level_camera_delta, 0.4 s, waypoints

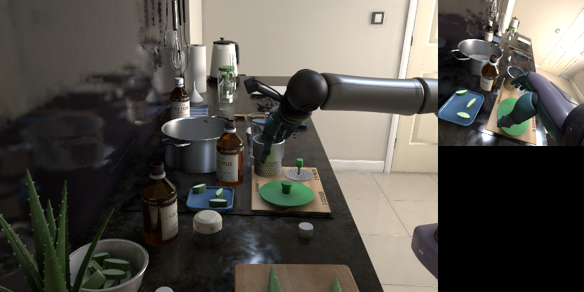R 109 364 925, -29 94 19, 16 -15 98, 88, tips 15 -5 125, 21 98 125, 4 98 125, -12 99 122, -28 99 105. Base. Camera 520, 0 37 93, 100 0 0

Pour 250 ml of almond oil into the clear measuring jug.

R486510521512528525501t500500500i500500500r500500500l500501500
